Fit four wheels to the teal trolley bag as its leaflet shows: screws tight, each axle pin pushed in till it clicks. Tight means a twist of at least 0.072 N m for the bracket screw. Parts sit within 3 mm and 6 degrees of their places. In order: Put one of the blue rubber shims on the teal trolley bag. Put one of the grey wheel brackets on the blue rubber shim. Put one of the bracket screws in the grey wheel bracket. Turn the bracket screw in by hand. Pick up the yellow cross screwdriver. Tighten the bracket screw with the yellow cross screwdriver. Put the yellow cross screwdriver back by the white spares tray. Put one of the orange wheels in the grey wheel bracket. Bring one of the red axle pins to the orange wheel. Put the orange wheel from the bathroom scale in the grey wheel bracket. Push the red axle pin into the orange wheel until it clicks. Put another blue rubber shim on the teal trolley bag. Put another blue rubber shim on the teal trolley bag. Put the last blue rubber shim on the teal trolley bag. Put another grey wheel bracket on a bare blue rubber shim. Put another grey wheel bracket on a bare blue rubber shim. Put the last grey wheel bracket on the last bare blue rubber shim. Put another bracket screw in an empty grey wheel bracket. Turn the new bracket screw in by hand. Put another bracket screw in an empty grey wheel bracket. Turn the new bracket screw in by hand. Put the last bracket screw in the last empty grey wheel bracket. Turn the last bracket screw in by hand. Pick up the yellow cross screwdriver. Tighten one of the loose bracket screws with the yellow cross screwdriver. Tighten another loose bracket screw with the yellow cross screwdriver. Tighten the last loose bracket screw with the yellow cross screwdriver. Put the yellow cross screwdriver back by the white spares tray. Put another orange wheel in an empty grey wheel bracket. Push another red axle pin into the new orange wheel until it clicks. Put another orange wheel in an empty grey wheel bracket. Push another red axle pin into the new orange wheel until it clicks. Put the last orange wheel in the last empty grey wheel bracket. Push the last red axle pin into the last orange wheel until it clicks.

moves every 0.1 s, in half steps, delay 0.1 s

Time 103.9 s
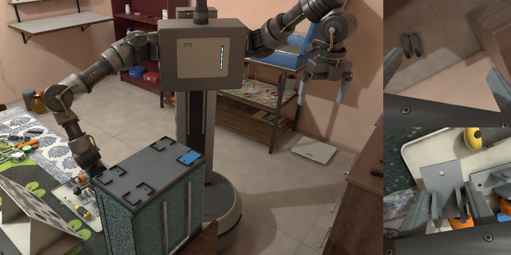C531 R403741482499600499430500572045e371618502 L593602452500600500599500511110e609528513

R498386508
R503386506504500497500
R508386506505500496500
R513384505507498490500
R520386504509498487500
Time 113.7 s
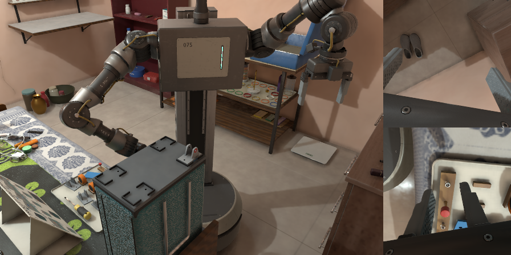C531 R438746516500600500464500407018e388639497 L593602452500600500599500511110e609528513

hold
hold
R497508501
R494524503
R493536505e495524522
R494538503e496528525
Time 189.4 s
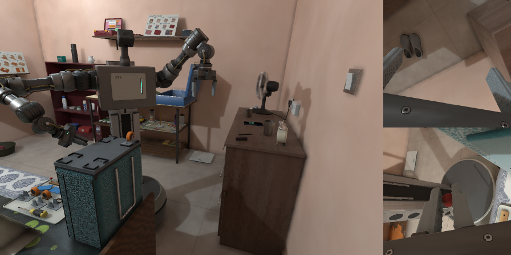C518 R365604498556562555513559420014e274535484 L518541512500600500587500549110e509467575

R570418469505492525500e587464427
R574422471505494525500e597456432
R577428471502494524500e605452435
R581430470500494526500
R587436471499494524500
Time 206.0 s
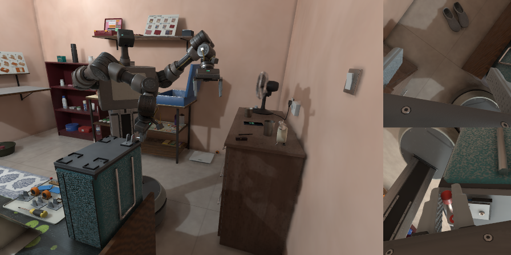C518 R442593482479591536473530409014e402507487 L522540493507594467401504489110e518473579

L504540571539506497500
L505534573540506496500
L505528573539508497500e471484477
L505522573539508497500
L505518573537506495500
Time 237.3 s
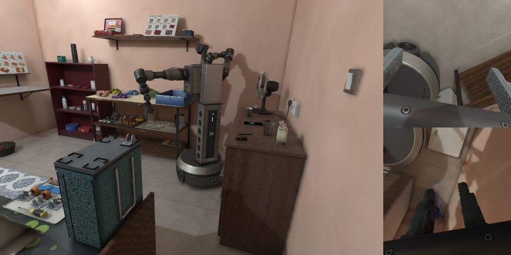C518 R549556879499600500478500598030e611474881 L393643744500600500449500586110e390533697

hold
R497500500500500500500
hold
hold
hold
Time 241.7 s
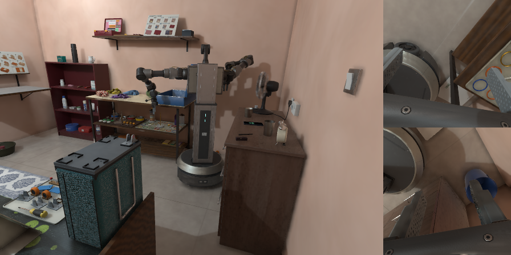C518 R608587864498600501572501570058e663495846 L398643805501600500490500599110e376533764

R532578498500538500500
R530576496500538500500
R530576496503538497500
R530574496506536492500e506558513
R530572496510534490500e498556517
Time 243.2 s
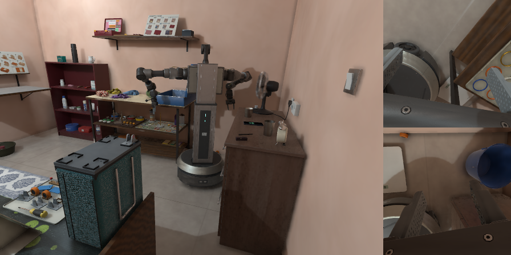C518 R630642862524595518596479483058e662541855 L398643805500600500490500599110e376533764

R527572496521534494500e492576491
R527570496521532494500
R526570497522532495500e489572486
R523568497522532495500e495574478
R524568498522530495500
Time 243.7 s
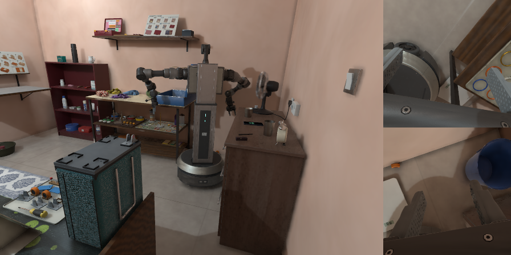C518 R637662861537589526584480450058e659559852 L398643805501600500490500599110e376533764

R524568498525530495500
R523568500526530497500
R521566501526530497500
R520564502526528497500
R517564502527528499500
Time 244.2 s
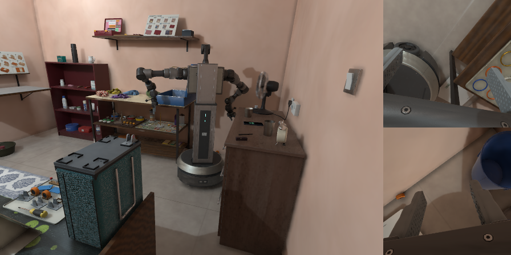C518 R642678861547582533569489428058e654575847 L398643805501600500490500599110e376533764

R517560502526526500500
R511538501516516500500
R504514502
hold
hold
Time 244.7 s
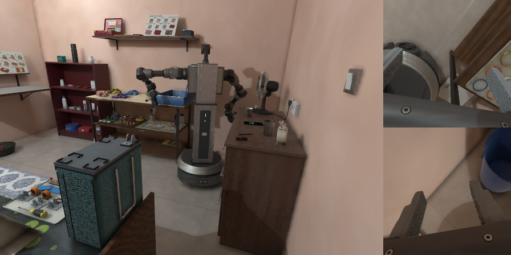C518 R645688861553577537558500418058e651582845 L398643805501600500490500599110e376533764

hold
B500500503
B500500514
B500500531
R498498501502500499500 L497500497 B500500547
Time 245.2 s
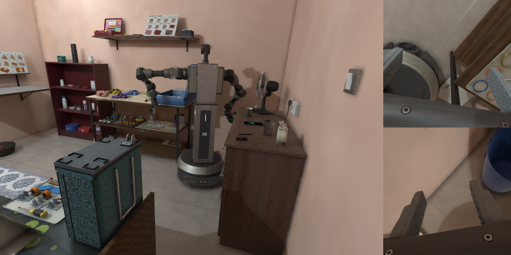C518 R641688866551577539561500421058e648582850 L397643800500600500486500599110e376533758

B500500558
R497500500 B500500567
R498500501 L502500499 B500500571
B500500572
B500500568
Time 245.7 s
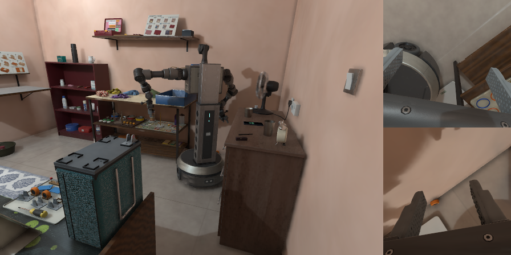C518 R613687888540576550578500438058e623582874 L392643765501600500462500593110e382533719

B500500560
B500500549
R502500499 B500500534
B500500518
R504500499 L500500503
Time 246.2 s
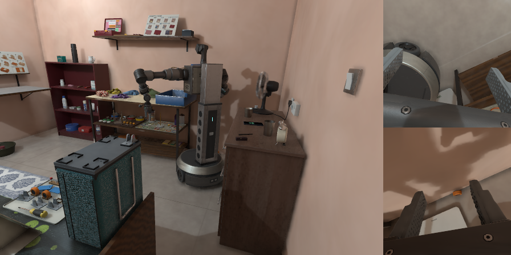C518 R592687899532576556587500451058e605582886 L393643742501600500448500586110e391533695

hold
L500500503
hold
hold
hold
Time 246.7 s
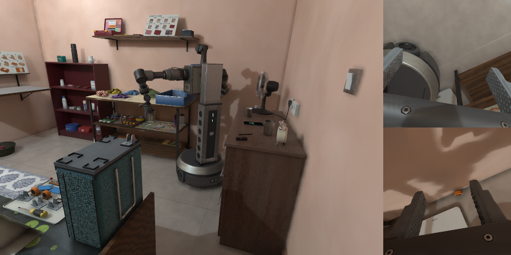C518 R593687899532576556587500451058e605582886 L393643743501600500448500586110e390533696

R500502500 L500502500
R500506500e500506500 L500506500e500506500
R500514500e500514500 L500514500e500514500
R500522500e500522500 L500520500e502522499
R500528500e500528500 L500526500e502528499
R500534500e503534500 L500532500e502534499
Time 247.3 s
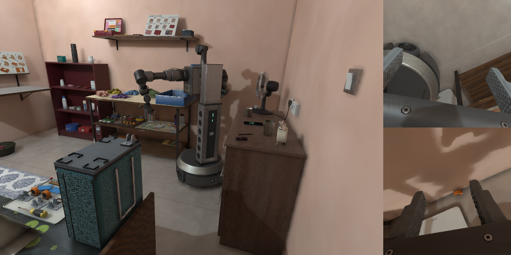C518 R593691899532576556587500451058e605586886 L393647743501600500448500586110e390537696

R502540499e500540500 L500540500e500540500
R503546500e497544500 L500548500e498544504
R500552500e494548499 L500554500e495546507
R498552501e496550498 L500554500e497546505
R500548500e499548498 L500548500e498546501
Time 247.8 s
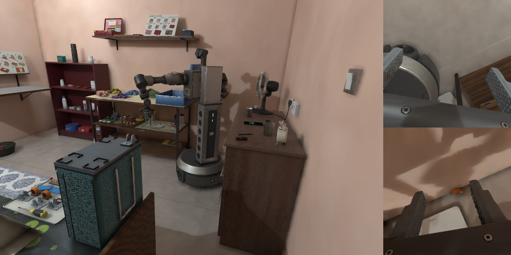C518 R593704899532576556587500451058e604597886 L393659743501600500448500586110e390548697

R500546500e500546500 L500546500e500546500
R502546499e500546500 L500544500e502546499
R500548500e500546500 L500546500e500546500
R500544500e502544499 L500544500e502546499
R500544500e500542500 L502544499e500544500
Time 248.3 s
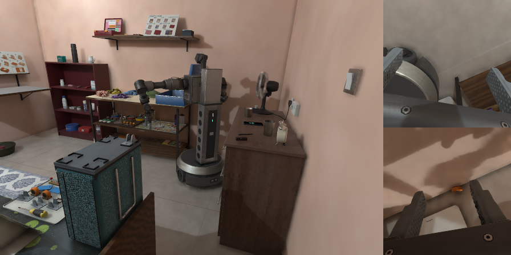C518 R593715899532576556587500451058e604609886 L393671743501600500448500586110e390559697

R500542500e500542500 L502542499e500542500
R500540500e500542500 L500540500e500542500
R500540500e503542500 L500540500e502542499
R500544500e500544500 L500544500e500544500
R500544500e500544500 L500544500e500544500
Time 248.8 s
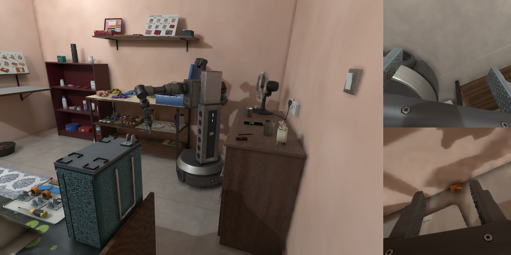C518 R593726899532576556587500451058e604620886 L393682743501600500448500586110e390570697

R500542500e500544500 L500542500e500544500
R500546500e500546500 L500546500e500544500
R500546500e500546500 L502546499e500546500
R500544500e500544500 L500544500e502546499
R500542500e500542500 L500542500e502544499
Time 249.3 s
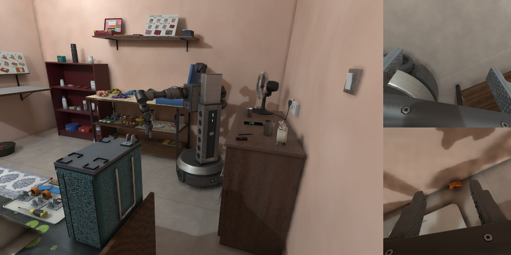C518 R593736899532576556587500451058e604631886 L393692743501600500448500586110e390582697

R500542500e500542500 L500542500e500542500
R500542500e500544500 L500542500e500542500
R500546500e500546500 L500544500e500544500
R500544500e500546500 L500544500e500546500
R500546500e500546500 L501546502e500546500
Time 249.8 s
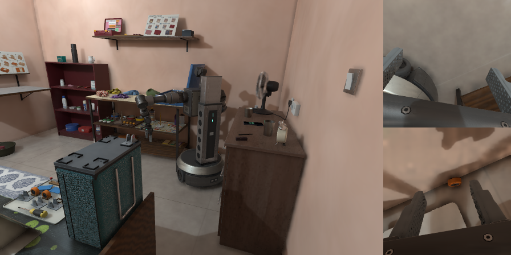C518 R593748899532576556587500451058e604642886 L393703743501600500448500586110e390593697

R500544500e502546499 L501544502e502546499
R500546500e500546500 L500544500e500544500
R502546499e500546500 L499546498e500546500
R500546500e500546500 L500548500e500546500
R500544500e500544500 L498544501e500546500
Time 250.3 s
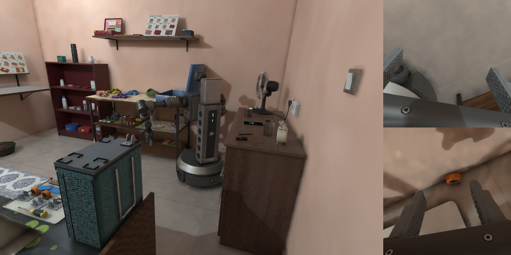C518 R593760899532576556587500451058e604654886 L393716743501600500448500586110e390604697

R500544500e500544500 L502544499e500544500
R500542500e500544500 L502542499e502544499
R500542500e500544500 L500542500e502544499
R500544500e500544500 L500544500e500544500
R500546500e500544500 L500546500e498544501
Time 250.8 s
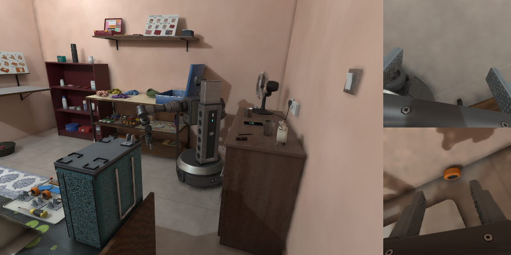C518 R593770899532576556587500451058e604665886 L393726743500600500448500586110e390615697

R500546500e500546500 L500546500e498544501
R500546500e500546500 L500544500e502546499
R500544500e500544500 L500542500e502544499
R500540500e503542500 L500540500e502544499
R500534500e506540501 L500536500e503542495
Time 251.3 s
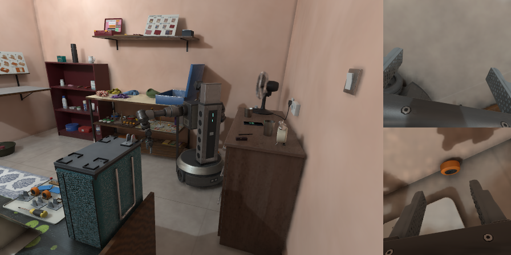C518 R593782899532576556587500451058e605676886 L393738743501600500448500586110e390627697

R500528500e507536502 L500528500e505538493
R500522500e503526500 L500522500e503528495
R500516500e500516500 L500514500e502516499
hold
L500504500
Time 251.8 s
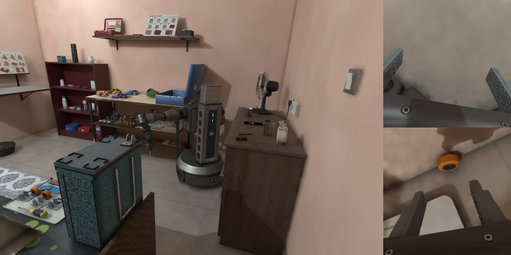C518 R593787899532576556587500451058e605682886 L393743743500600500448500586110e391633696

hold
hold
hold
R511526517
R523552535e486508499
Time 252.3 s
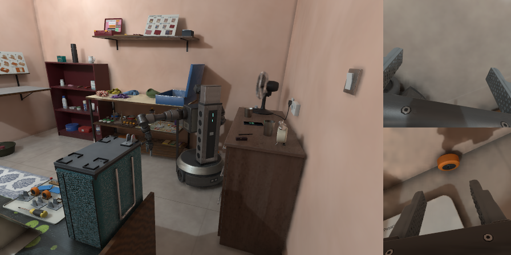C518 R594789900532576556587500451058e605682886 L393743743501600500448500586110e390633696

R529566549500502500500e494518489
R528564547e504528479
R524556539e507528477
R521546532e505526478
R516534526
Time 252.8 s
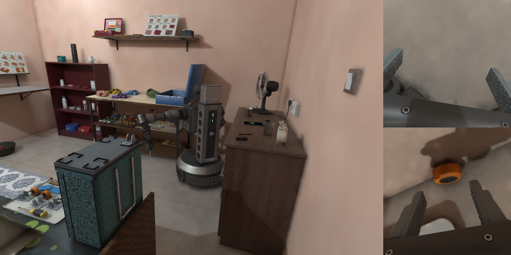C518 R600804911533576556586499450058e604689882 L393743743501600500448500586110e390633696

R512526518
R510522515
R510520512
R505512509
hold
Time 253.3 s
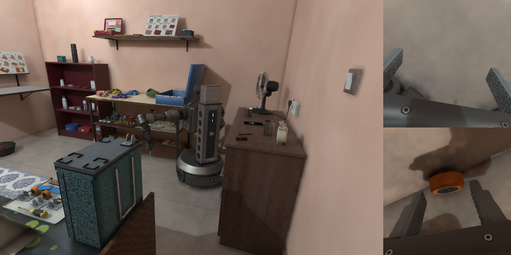C518 R603809914533576556587500450058e602692879 L393743743501600500448500586110e390633696

R500500500
hold
hold
R503516507
R509532514e494530474
R509534514e495532468
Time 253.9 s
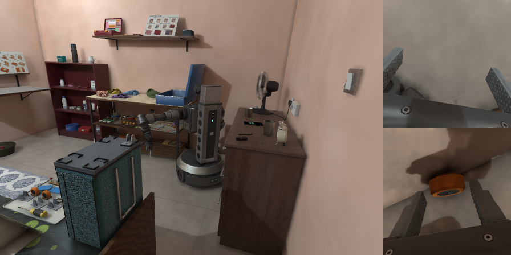C518 R604813916533576556587500450058e601695877 L393743743501600500448500586110e390633696

R508520509e495520481
R501508504500500503500e494508492
Re499502498
hold
hold
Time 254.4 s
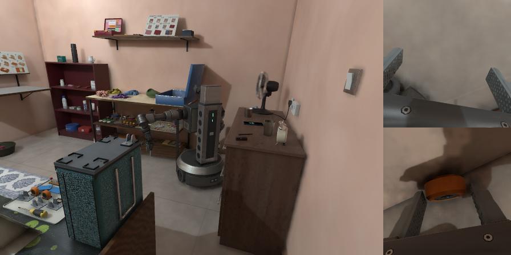C518 R604815917532577555586500450058e600698874 L393743743501600500448500586110e390633696

hold
R500500500500500500460
R500500500500500500460
R500500500500500500460
hold
R500500500500500500490
R500500500500500500490
R499494498500500500490
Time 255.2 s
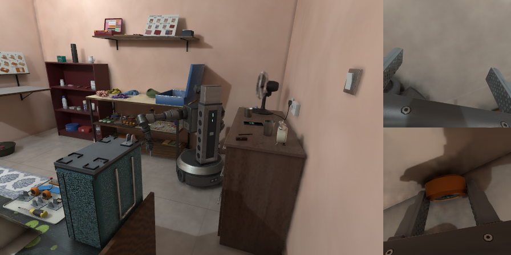C518 R604815917532577555587500450049e600698874 L393743743501600500448500586110e390633696

R499484496
R493468485
R483452470
R474442462
R472438459
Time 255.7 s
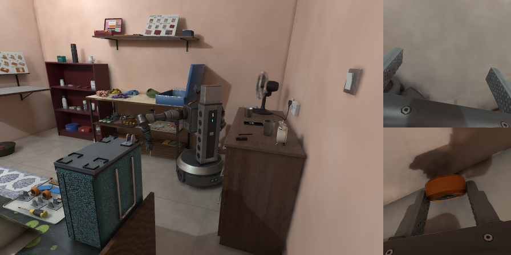C518 R601804911532577555587500450049e607690880 L393743743501600500448500586110e390633696

R473440457
R472440456
R472440456
R473440457502498499500
R479452468
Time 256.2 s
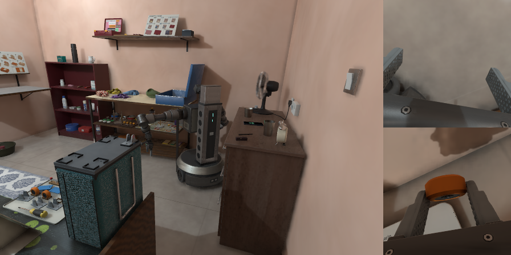C518 R594791901531577556587500450049e615684881 L393743743501600500448500586110e390633696

R489476483
hold
hold
hold
hold
R500496500e495496504 L500496500
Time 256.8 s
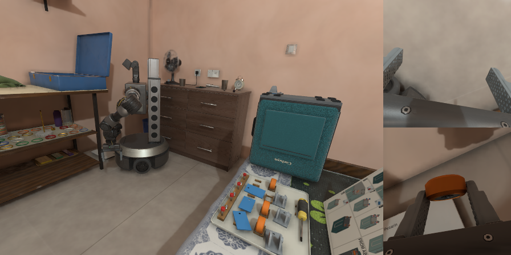C517 R265706775454576545570500571049e289604793 L363662542500600501404500472110e408552527

R500490500e495490496 L500490500e502492501
R498482499e497482498 L500484500e500484500
R500478500e500476500 L500476500e500476500
R500470500e500470500 L500470500e498468499
R502464501e500464500 L500464500e500462500
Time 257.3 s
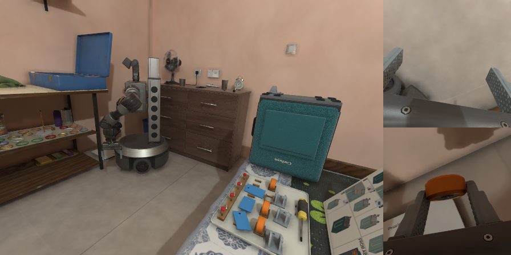C517 R265702775454576545570500571049e288599793 L363657542500600500404500472110e408547527

R500456500e502458501 L502458501e500458500
R500450500e500454503 L502450501e504454501
R500444500e503452507 L500444500e508454503
R500448500e504454505 L500446500e506454502
R500452500e503454502 L500452500e500454500
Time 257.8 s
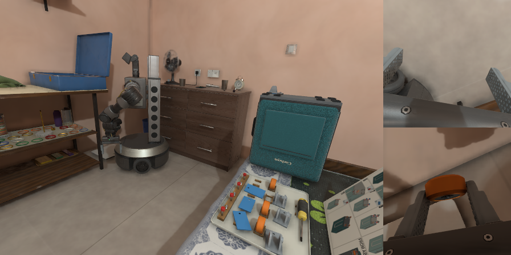C517 R265688775454577545570500571049e289588794 L363643542500600501404500472110e409536528

R500454500e500454500 L500454500e498452499
R500454500e498454499 L498454499e498454499
R500454500e498454499 L500456500e500456500
R500454500e500454500 L500454500e500454500
R500454500e500454500 L500454500e500454500
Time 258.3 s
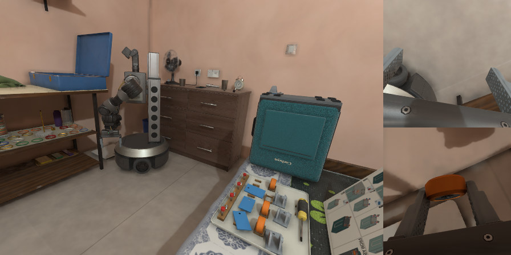C517 R265676775454576545570500571049e289576794 L363632542500600501404500472110e409524528

R500456500e498456499 L502456501e498454499
R500456500e498456499 L500458500e498456499
R500456500e502456501 L500456500e500458500
R500452500e502454501 L500452500e500454500
R499454502e500452500 L500452500e500452500
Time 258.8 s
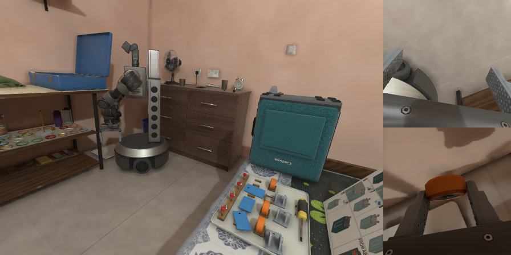C517 R265666775454576545570500571049e289564794 L363621542500600500404500472110e409513528

R500454500e500454500 L500454500e498454499
R500454500e500454500 L498456499e498456499
R500454500e498454499 L500456500e498454499
R499454502e500454500 L500454500e500454500
R500454500e500454500 L500454500e500454500
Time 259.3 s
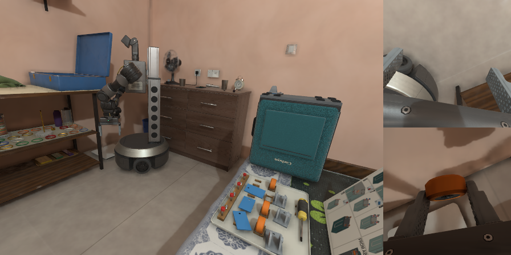C517 R265653775454576545570500571049e289553794 L363609542500600501404500472110e409501528

R500452500e502454501 L500452500e502454501
R500454500e500454500 L500454500e500454500
R500456500e498456499 L500456500e498454499
R502460501e498458499 L500458500e498456499
R500460500e500458500 L500460500e500458500
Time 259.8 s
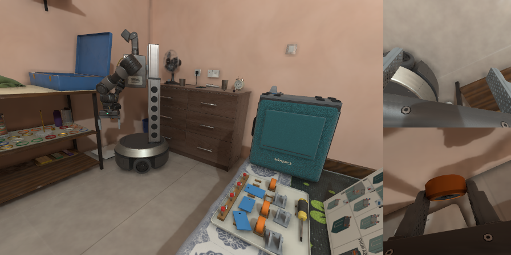C517 R265642775454576545570500571049e288541794 L363597542500600501404500472110e409490528

R500456500e502456501 L502456501e502456501
R500452500e500454500 L500454500e500454500
R500452500e500454500 L500452500e500454500
R500454500e500454500 L500454500e500456500
R500456500e500456500 L500456500e500454500
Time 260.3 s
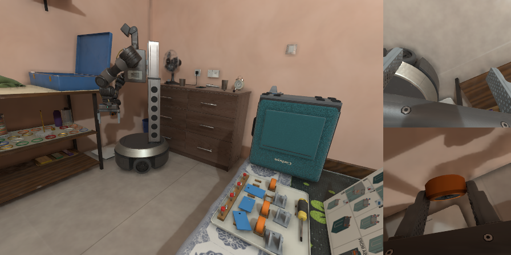C517 R265631775454576545570500571049e289530794 L363586542500600501404500472110e409479528

R500456500e500456500 L500456500e500456500
R500454500e500456500 L500456500e500456500
R500454500e500456500 L500454500e500456500
R500456500e500456500 L500456500e500456500
R500456500e500456500 L500456500e500456500
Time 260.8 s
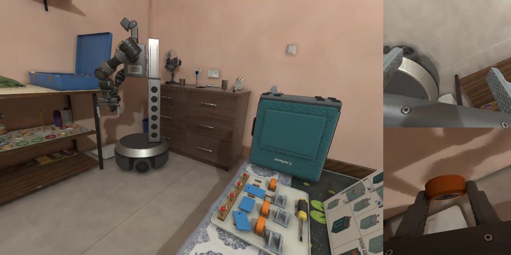C517 R265621775454576545570500571049e289519794 L363576542500600501404500472110e409467528

R500458500e500456500 L500458500e498456499
R500458500e500456500 L502458501e498456499
R500458500e500456497 L500458500e498456499
R500460500e496456495 L500460500e496456499
R500470500e496462492 L500470500e492460497
